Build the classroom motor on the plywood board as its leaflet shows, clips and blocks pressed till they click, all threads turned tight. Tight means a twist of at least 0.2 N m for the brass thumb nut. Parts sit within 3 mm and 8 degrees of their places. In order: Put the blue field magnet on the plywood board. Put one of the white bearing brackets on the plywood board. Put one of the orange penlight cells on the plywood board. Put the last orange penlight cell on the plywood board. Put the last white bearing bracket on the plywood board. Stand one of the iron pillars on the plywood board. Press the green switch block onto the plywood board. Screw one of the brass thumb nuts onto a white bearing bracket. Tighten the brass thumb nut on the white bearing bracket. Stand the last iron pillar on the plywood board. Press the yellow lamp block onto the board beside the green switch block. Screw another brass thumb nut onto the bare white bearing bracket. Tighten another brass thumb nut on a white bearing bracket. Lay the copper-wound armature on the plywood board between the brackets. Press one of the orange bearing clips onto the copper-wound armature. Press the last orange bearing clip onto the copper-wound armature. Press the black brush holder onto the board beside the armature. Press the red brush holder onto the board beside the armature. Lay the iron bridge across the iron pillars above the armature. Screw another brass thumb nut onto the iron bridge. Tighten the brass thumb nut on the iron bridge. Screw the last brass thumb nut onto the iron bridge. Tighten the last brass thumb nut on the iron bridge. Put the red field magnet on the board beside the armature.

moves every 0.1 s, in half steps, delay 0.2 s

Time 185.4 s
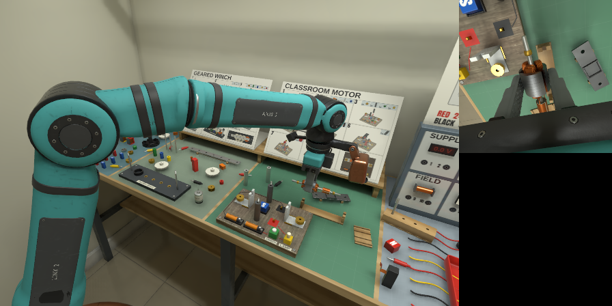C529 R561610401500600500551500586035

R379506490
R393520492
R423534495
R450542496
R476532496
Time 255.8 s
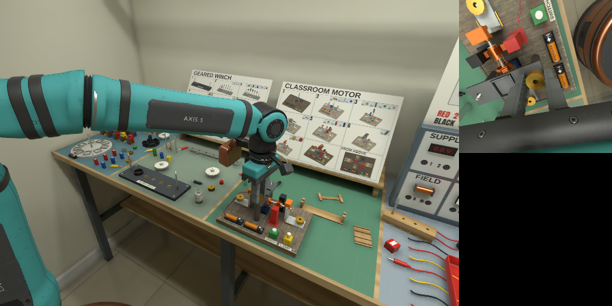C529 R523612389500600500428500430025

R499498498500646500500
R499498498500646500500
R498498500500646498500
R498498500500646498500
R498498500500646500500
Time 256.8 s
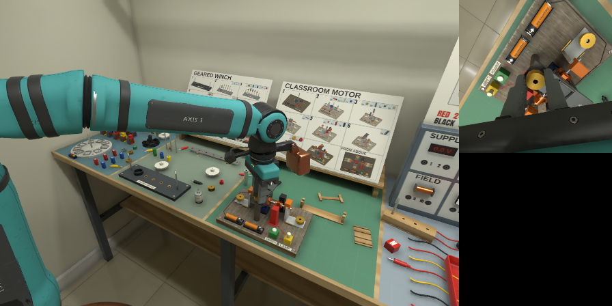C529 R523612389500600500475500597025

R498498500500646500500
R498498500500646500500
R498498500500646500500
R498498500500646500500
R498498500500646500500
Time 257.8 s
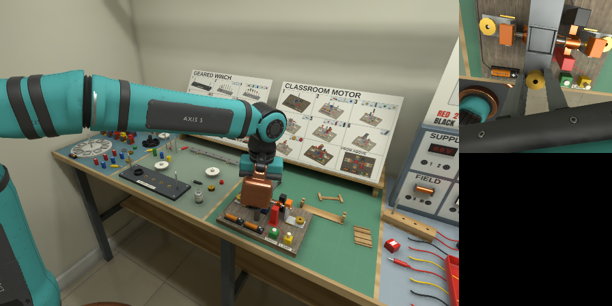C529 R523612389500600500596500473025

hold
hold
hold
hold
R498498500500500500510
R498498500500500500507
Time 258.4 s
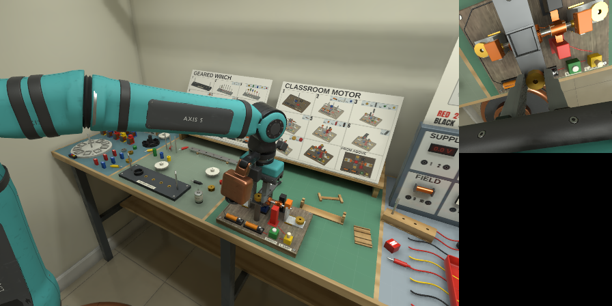C529 R523612389500600500582500443025

hold
R497498497
R497498497500474500500
R499498498500430500500
R499498498500388500500
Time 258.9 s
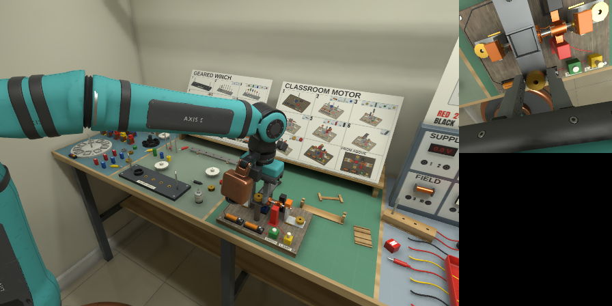C529 R523612389500600500582500443032

R498498500500366500500
R498496500500358500500
R498496500500354500500
R498496500500354500500
R497498497500354500500
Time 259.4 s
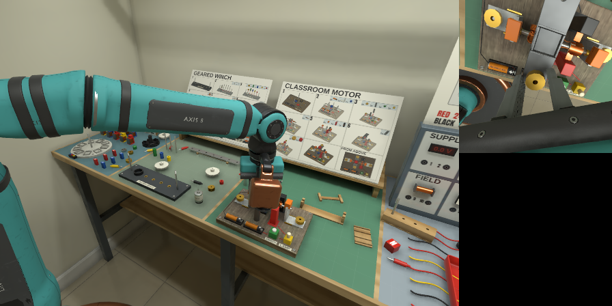C529 R523612389500600500599500510032

R497498497500354500500
R497498497502354499500
R498496500502354499500
R498496500502354500500
R498496500500354500500
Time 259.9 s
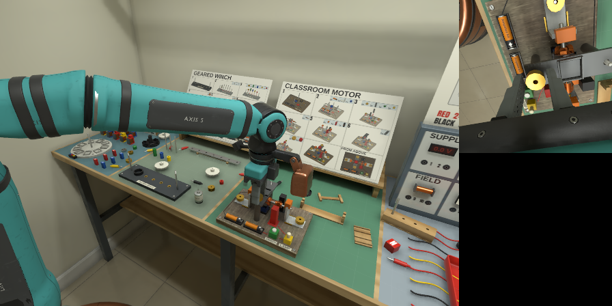C529 R523612389500600499541501591032

R499498498500354500500
R499498498500354498500
R499498498502356500500
R498498500502356500500
R498498500500354500500
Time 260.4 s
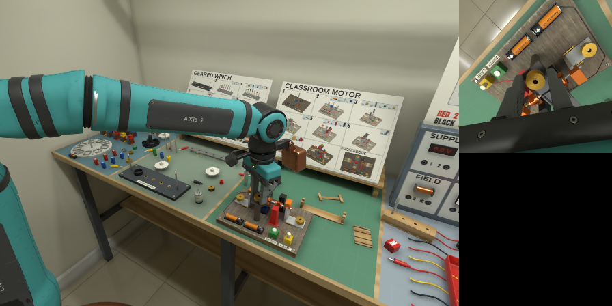C529 R523612389500600499441501581032

R498498500500354500500
R496496499500354500500
R499496498500354500500
R499496498500354500500
R499498498500354500500
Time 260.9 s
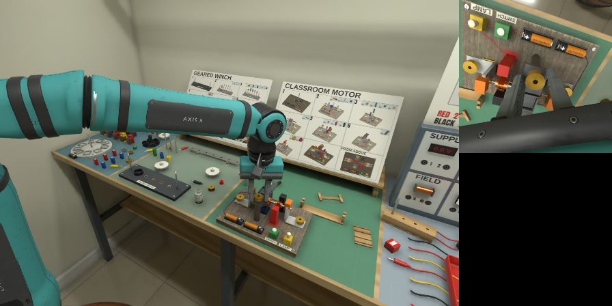C529 R523612389500600500400500490032

R498498500500354502500
R498498500500354502500
R498498500500354502500
R498498500500380500500
R499496498500424500500
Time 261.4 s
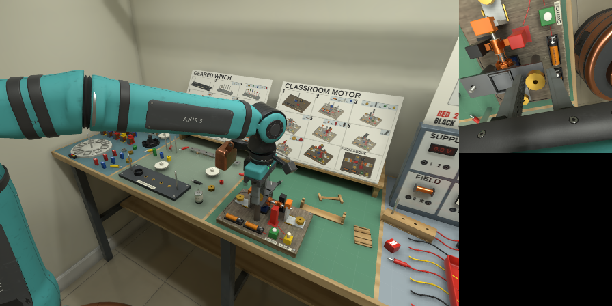C529 R523612389500600500459500409032

hold
hold
R496498499
hold
hold
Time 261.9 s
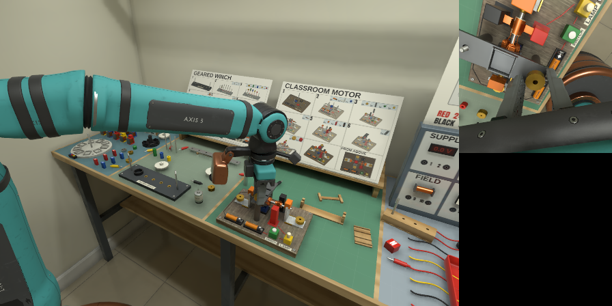C529 R523612389500600500512500401032

hold
R498498500500500500468
hold
hold
hold
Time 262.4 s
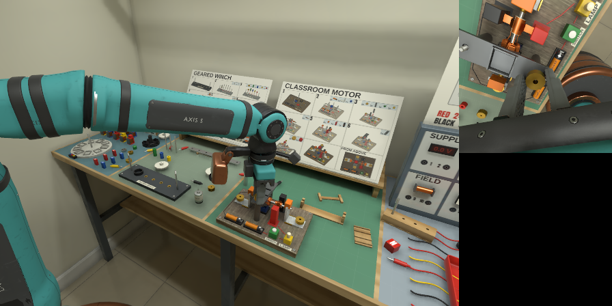C529 R523612389500600500512500401025

R498498500500526500500
R498498500500570500500
R498498500500612500500
R499498498500634500500
R499498498500642500500
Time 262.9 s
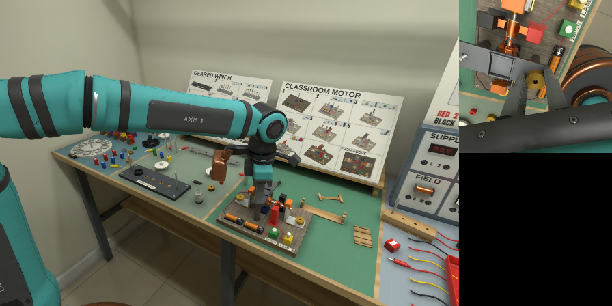C529 R523612389500600500490500400025

R499498498500644500500
R499498498500646500500
R499498498500646500500
R499498498500646500500
R499498498500646500500
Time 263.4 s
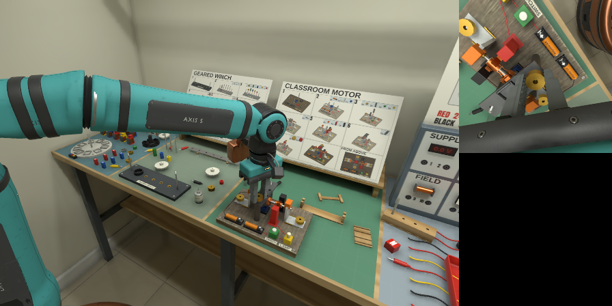C529 R523612389500600500410500456025

R499498498500646500500
R499498498500646500500
R499498498500646500500
R499498498500646500500
R499498498500646500500
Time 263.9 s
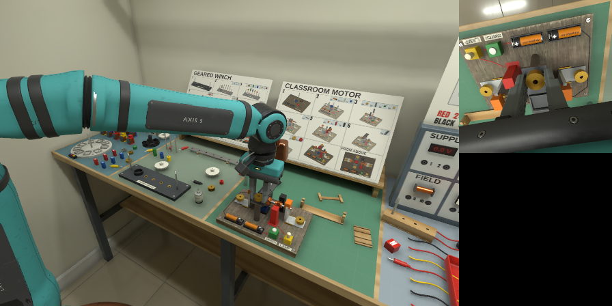C529 R523612389500600500417500556025

R498498500500646500500
R498498500500646500500
R496498499500646500500
R498498500500646500500
R498498500500646500500
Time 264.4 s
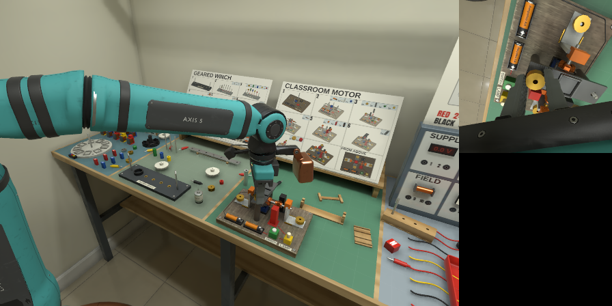C529 R523612389500600500496500600025

R498498500500646500500
R498498500500646500500
R498498500500644500500
R498498500500644500500
R498498500500646500500
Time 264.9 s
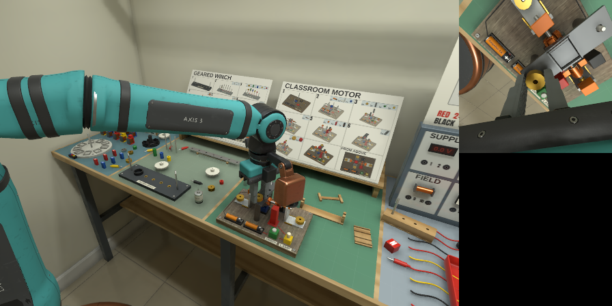C529 R523612389500600500590500544025

R498498500502646500500
R498498500502622500500
R498498500500576500500
hold
R498498500500510500500
